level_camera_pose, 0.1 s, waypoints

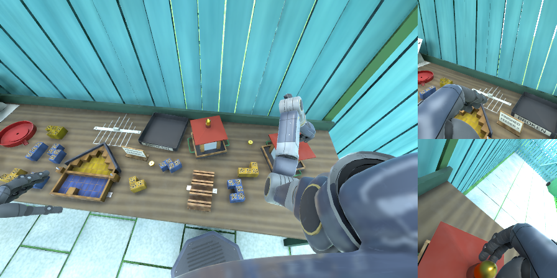R 412 631 455, -1 100 0, 100 1 -5, 27, tips 14 24 124, 24 67 126, 6 66 125, -10 43 57, -22 41 51. L -428 445 143, 45 73 51, 63 14 -76, 96, tips 15 12 123, 21 -106 124, 4 -106 125, -13 -107 122, -28 -104 102. Base. Head -18 54. Camera 1652, 0 81 58, 100 0 0
R603658364499600500600501495027t500500500i500500500m500500500r500500500l500500500 L393611286545573551563514424096t500500500i500500500m500500500r500500500l500500500 B500500500 E500500

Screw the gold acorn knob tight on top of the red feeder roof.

R603658363499600500592501540031t501499500i500503500m500505500r500498507l501498506 E501500
